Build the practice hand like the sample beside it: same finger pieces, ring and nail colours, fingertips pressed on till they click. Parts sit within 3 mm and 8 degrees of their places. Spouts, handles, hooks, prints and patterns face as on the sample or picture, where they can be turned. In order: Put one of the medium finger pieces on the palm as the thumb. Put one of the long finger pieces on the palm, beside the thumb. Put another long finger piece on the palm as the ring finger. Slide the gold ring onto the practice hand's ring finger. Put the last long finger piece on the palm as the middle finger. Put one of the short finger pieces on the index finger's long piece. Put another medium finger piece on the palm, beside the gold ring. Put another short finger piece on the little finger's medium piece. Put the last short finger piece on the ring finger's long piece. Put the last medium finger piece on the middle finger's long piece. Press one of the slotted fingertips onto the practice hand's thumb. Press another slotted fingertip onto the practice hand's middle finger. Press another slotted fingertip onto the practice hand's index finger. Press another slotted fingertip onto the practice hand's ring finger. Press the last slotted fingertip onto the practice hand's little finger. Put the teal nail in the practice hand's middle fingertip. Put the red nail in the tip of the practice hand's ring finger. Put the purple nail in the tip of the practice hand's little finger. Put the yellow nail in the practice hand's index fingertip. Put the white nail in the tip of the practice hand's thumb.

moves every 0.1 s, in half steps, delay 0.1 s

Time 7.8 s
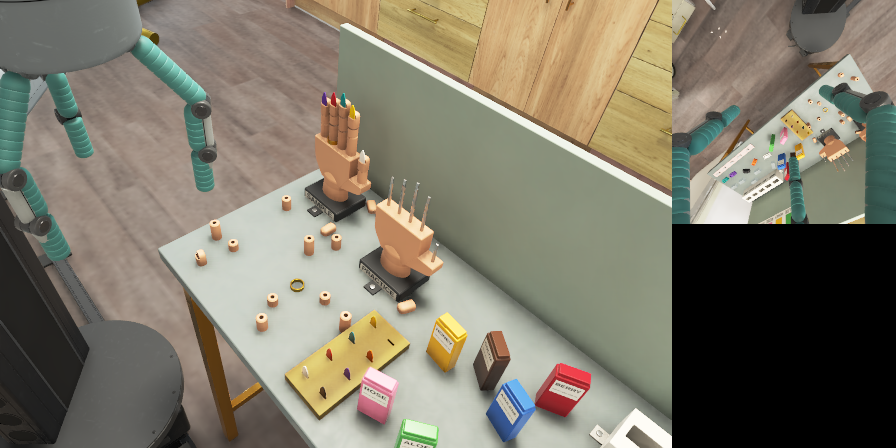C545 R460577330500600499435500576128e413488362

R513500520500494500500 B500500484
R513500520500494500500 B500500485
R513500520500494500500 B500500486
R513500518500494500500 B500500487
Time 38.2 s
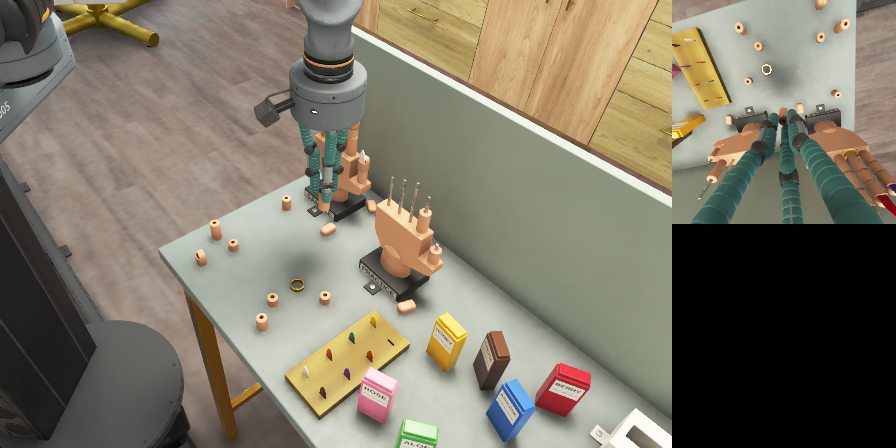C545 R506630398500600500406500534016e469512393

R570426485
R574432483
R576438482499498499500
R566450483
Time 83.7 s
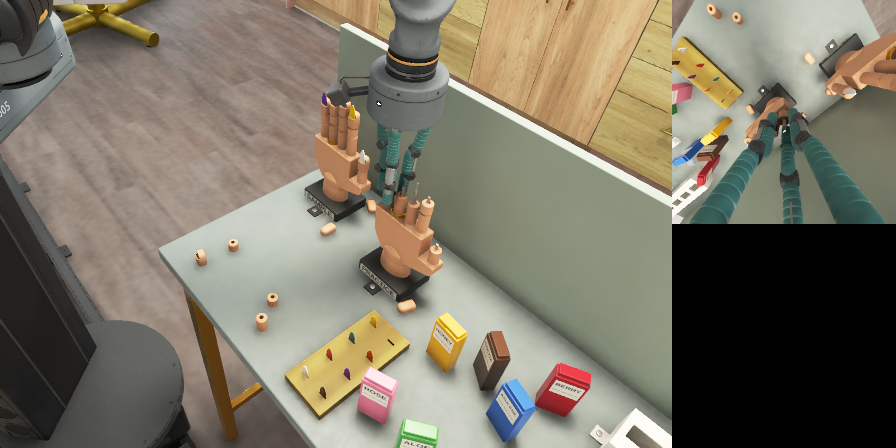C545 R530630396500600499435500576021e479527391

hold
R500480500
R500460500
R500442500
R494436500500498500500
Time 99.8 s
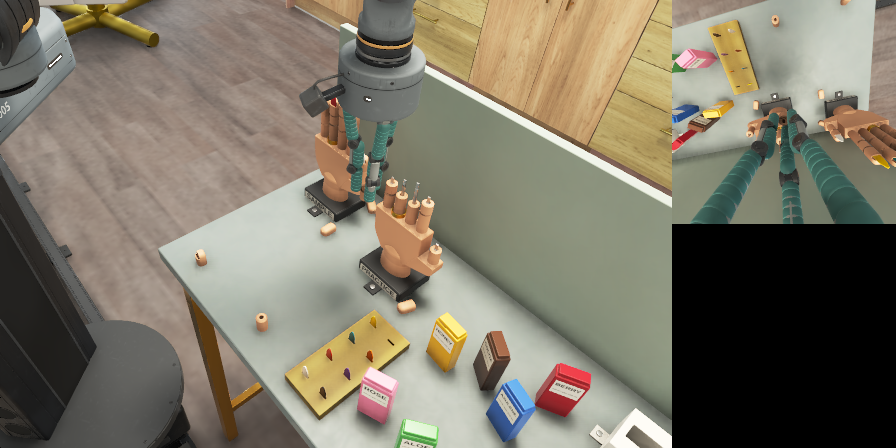C545 R522619387500600499406500534016e470515383

R552466521
R540478514
R532488511
R520502506
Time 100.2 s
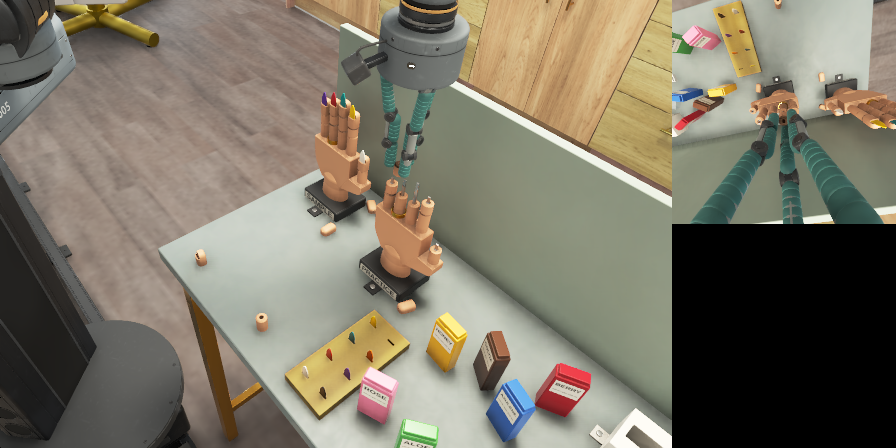C545 R532612391500600499406500534016e475520388

R508512503
R503510500
R500504500
hold
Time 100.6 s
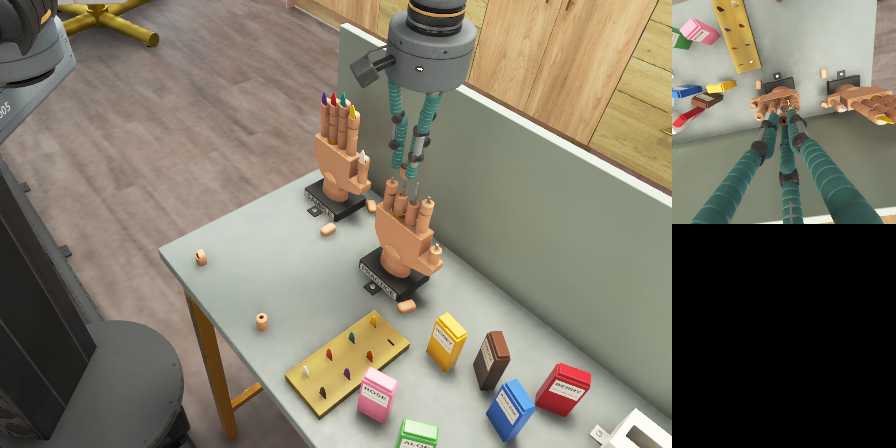C545 R534613391500600499406500534016e477523389

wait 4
R500502500
R501506501
R501510501
R501510501
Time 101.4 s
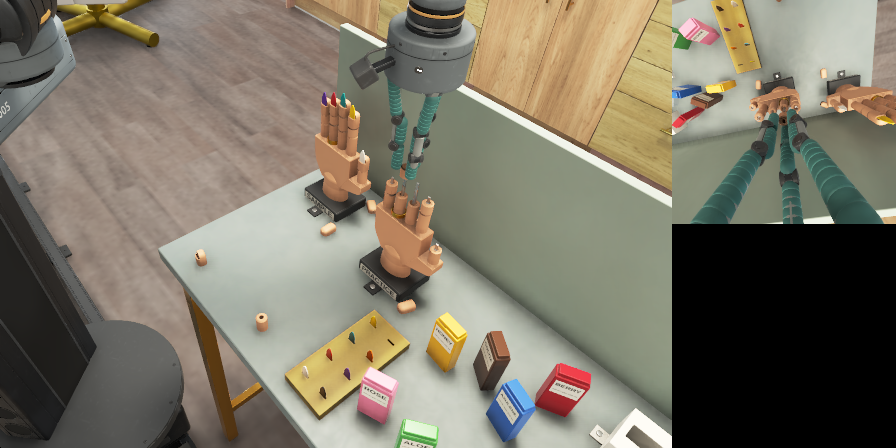C545 R534614391500600499406500534016e477523389

R500510500
R500510500
R500510500
R500510500
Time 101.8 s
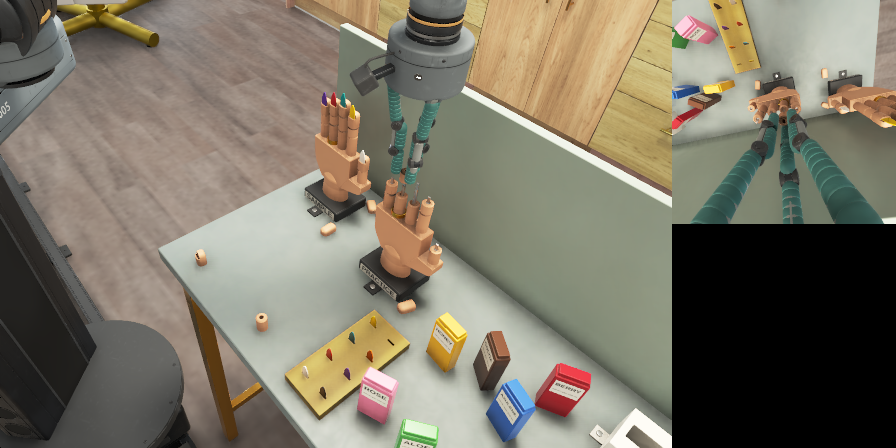C545 R534616392500600499406500534016e478524389

R500510500
R500510500
R500512500
R500512500
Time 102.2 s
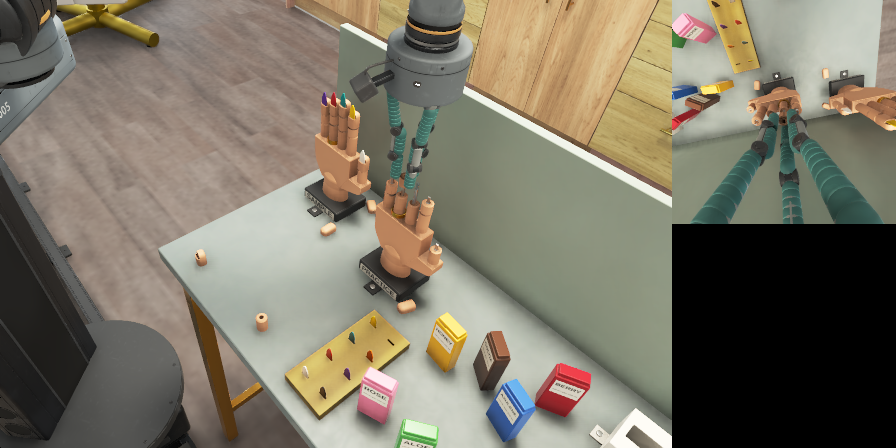C545 R534619392500600499406500534016e478525389

R500510500
R499510501
R499510501
R500508500
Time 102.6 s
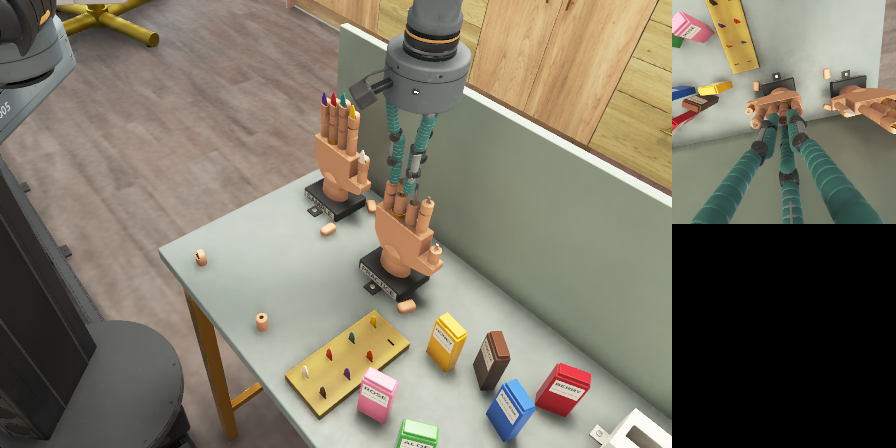C545 R534621392500600499406500534016e479526389

R500506500500498500510
R500504500500500500505
hold
hold
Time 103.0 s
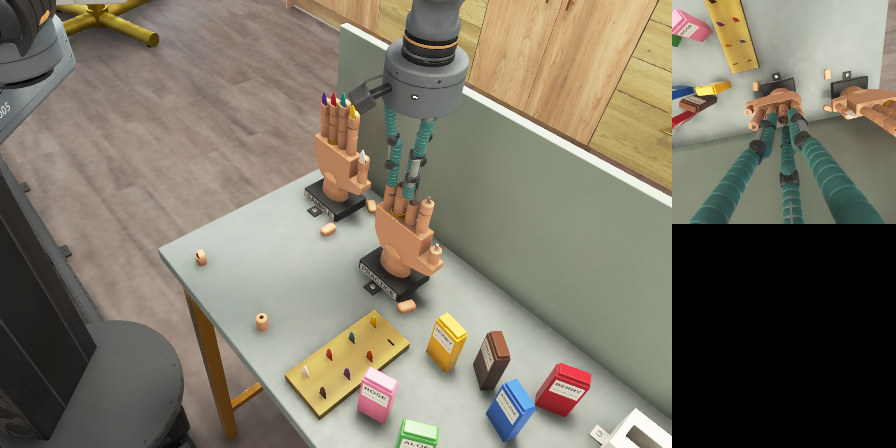C545 R534623392500600499406500534023e479527389

hold
hold
R500482500
R499466499
R494456497
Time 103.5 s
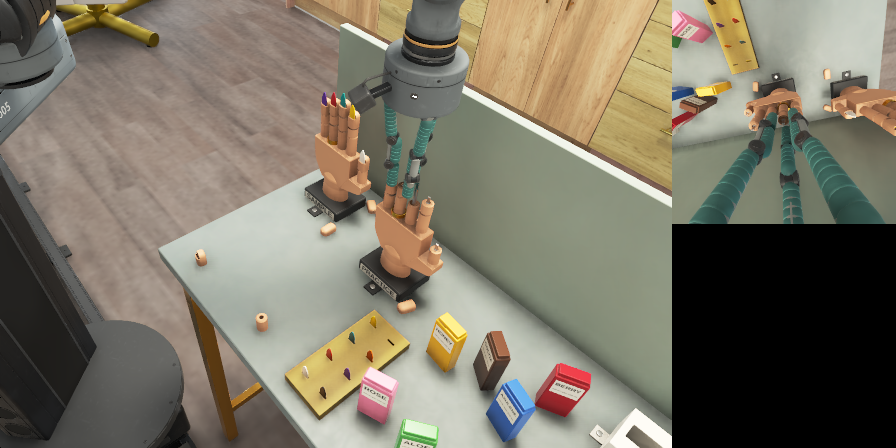C545 R534621392500600499406500534022e479526389

R485458492500500500506
R463474477
R441498462
R428522455
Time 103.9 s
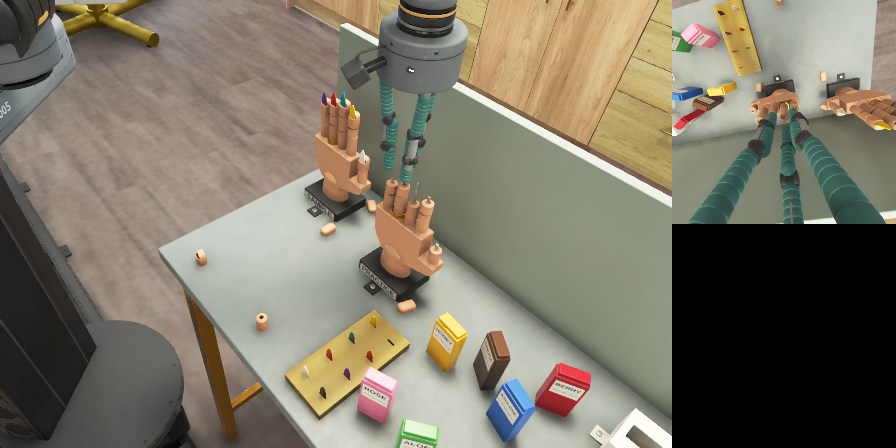C545 R530613389501600499406501534026e474519387

R425542454e464478457
R425556457
R425560457
R428562457
